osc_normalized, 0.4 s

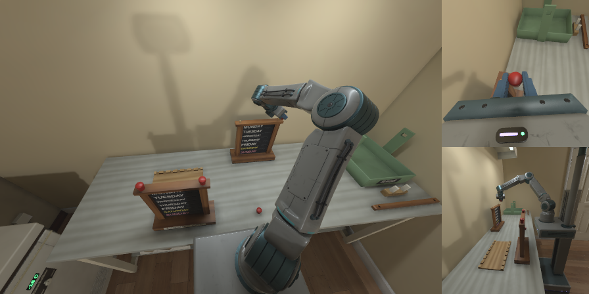R 627 -284 363, 20 -74 -65, -97 -25 -2, 26. Base. Camera 5 139 799, 70 -10 -71, -14 -99 0

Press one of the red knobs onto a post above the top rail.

[0.226, -0.040, -0.088, 0.000, 0.022, 0.139, 0.71, 0.000, 0.000, 0.000]
